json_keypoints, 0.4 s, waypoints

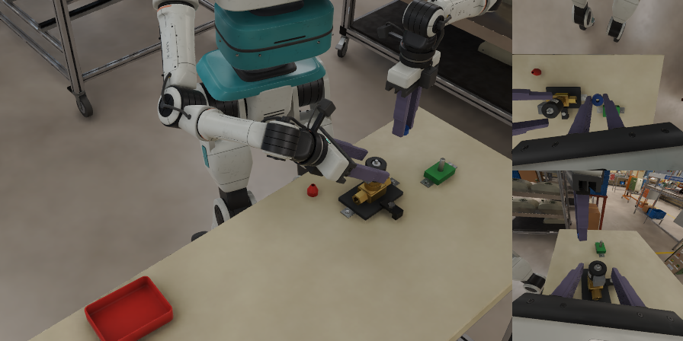R 538 3 99, -6 82 -56, 100 7 0, 67. L 467 120 114, 1 0 -100, -45 89 -1, 27. Base. Camera 1388 -600 1004, -69 28 -67, 38 93 0
{"right": {"points": [545.1, -96.0, 166.7, 494.3, -0.3, 99.2, 581.1, 6.1, 99.2]}, "left": {"points": [465.6, 120.7, 233.8, 456.3, 140.9, 113.7, 477.3, 99.4, 114.0]}, "base": [0.0, 0.0, 0.000]}

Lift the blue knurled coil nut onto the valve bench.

{"right": {"points": [542.9, -79.9, 155.3, 492.5, 16.0, 87.8, 579.3, 22.2, 87.9]}, "left": {"points": [454.8, 138.7, 166.2, 459.4, 155.6, 46.1, 449.1, 121.0, 46.2]}, "base": [-0.1, 0.0, 0.000]}
